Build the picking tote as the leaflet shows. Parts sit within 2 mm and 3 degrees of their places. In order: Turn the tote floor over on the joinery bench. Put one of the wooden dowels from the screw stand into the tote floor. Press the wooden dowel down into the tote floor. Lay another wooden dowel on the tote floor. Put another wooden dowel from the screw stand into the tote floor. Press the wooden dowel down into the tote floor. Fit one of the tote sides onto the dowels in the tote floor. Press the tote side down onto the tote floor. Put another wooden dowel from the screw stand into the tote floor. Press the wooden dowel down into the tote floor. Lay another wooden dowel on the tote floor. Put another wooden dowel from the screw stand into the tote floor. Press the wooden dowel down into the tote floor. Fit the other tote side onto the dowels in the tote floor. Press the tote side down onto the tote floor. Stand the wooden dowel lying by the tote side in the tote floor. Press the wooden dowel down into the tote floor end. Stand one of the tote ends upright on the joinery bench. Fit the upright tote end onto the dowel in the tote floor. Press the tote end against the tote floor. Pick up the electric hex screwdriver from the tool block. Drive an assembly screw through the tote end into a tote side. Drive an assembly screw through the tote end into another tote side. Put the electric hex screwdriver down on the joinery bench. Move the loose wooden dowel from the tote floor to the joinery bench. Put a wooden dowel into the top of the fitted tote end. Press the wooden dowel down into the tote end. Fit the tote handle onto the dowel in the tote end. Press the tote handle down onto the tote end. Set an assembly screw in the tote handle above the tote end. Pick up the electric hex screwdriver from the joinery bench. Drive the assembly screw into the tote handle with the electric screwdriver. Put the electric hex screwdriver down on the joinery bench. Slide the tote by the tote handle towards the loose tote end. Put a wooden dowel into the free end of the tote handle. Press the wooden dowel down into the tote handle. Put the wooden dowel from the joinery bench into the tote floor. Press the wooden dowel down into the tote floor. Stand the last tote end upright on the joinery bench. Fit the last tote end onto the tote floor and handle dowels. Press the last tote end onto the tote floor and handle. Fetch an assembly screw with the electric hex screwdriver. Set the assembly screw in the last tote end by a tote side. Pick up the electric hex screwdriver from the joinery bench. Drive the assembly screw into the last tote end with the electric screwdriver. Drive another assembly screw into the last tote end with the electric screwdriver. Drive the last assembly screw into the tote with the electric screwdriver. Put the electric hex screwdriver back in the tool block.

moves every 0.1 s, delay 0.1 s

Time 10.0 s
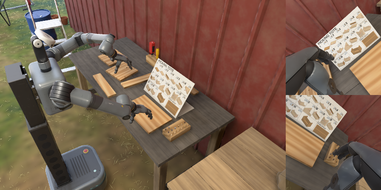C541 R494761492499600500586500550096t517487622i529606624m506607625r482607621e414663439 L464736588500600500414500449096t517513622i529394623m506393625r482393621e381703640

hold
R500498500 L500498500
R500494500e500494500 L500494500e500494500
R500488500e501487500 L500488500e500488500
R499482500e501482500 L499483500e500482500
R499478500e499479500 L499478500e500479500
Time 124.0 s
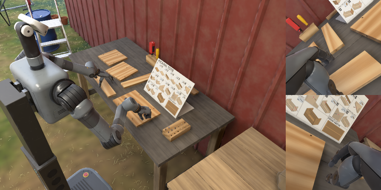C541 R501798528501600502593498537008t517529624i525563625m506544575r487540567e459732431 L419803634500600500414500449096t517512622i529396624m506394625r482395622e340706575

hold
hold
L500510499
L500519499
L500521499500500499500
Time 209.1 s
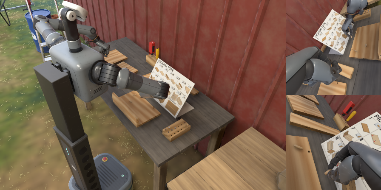C541 R504797593502600506519494598000t517538624i524556625m506544567r487542560e522704492 L423743646500600500401500514000t538437602i525458565m506459565r487462559e334657606

R467515540500496499500r500500499e470515540
R474511531500497499500e475509531
R487504515e488504514
Re498501501
hold
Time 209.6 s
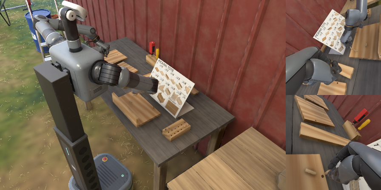C541 R490803610502600506513494599000t516539624i524556625m506544566r487542558e510711509 L423743646501600500401501514000t538437602i525458565m506459565r487462559e334657606

hold
hold
R500504499498500500500
R499508499497500500500
R500507499498500500500
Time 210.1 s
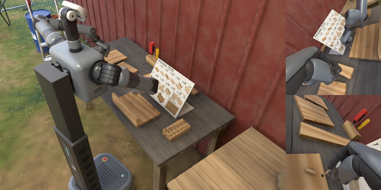C541 R490804609502600504513495599000t516539624i524556625m506544566r487542558e509711510 L423743646501600500401500514000t538437602i525458565m506459565r487462559e334657606

R500505499499500500500
R500503499
hold
hold
hold
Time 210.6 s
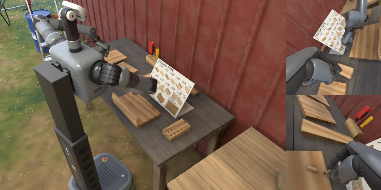C541 R490806609502600503513497599000t516539624i524556625m506544566r487542558e509711510 L424743646500600500401500514000t538437602i525458565m506459565r487462559e334657606

hold
R499499500
hold
hold
R500502500
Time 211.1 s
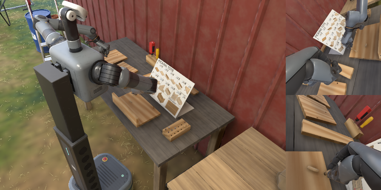C541 R490806609502600503513497599000t516539624i524556625m506544566r487542558e509711510 L423743646501600500401500514000t538437602i525458565m506459565r487462559e334657606

R500503500
R500503500
R500503500
hold
hold
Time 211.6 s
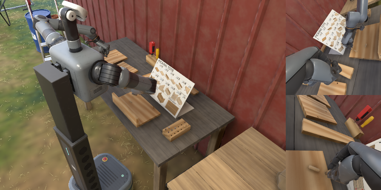C541 R490807609502600503513497599000t516538624i524556625m506544566r487542558e508712511 L423743646501600500401500514000t538437602i525458565m506459565r487462559e334657606

hold
Rt502504499i500496499
Rt500501500i500501500
Rt500499500
Rt500498500i500502500
Rt500498500i500502500
Rt500497500i500503500
Rt501493500i501506500m500500503r500499503
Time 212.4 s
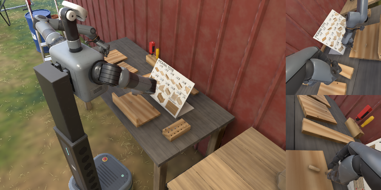C541 R490808609502600503513497599000t516536624i525558625m506544566r487542558e508712511 L423743646501600500401500514000t538437602i525457565m506459565r487462559e334657606

Rt501494499i501504500m500500506r500499505
Rm500500506r500499506
Rm500500505r500499505
Rm500500504
Rr500500502
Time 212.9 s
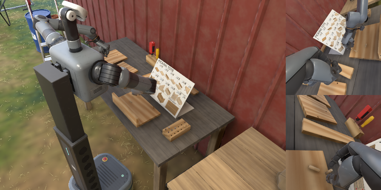C541 R490807609502600503513497599008t517529623i525563625m506544573r487540565e508712511 L423743646501600500401500514000t538437602i525458565m506459565r487462559e334657606

R500497500
R500491500
R500488502500499500500
R499490506499496501500
R498495509499495502500
